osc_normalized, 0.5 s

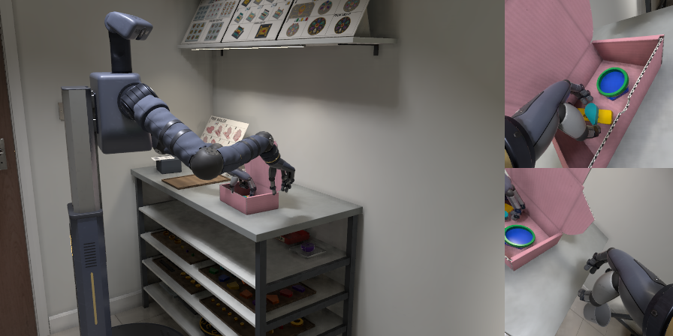R 549 -267 979, 0 0 -100, 93 36 0, 41, tips 15 19 124, 24 75 126, 6 75 125, -10 40 66, -21 39 59. L 522 21 876, 2 -1 -100, -92 39 -2, 52, tips 14 -10 124, 24 -78 125, 7 -78 125, -10 -41 58, -22 -41 52. Base. Camera -213 -1735 1457, 40 89 -23, 91 -41 0

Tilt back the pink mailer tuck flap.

[0.000, 0.000, 0.000, 0.000, 0.000, 0.000, 0.14, 0.000, 0.000, 0.000, 0.000, 0.000, 0.000, 0.000, 0.000, 0.000, 0.000, 0.000, 0.000, 0.000, 0.000, 0.000, -0.008, 0.012, 0.286, 0.006, 0.014, 0.000, -0.05, 0.000, 0.000, 0.000, 0.000, 0.000, 0.000, 0.000, 0.000, 0.000, 0.001, -0.002, 0.007, 0.000, -0.001, 0.030, 0.000, 0.000, 0.000]
